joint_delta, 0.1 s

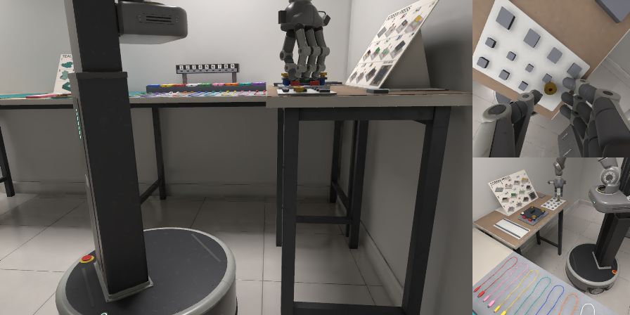R joints 28 32 -20 122 10 32 26, 370 -330 911, -1 -4 -100, -10 -99 4, 38, tips 0 -32 176, 30 29 178, 0 30 178, -30 29 178. Torso joints 815. Base. Camera -254 -997 909, 51 82 -26, 85 -53 -2

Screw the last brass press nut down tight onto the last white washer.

R516504514498502496477501t500500500i500501500m500500500r500500500 B500500500
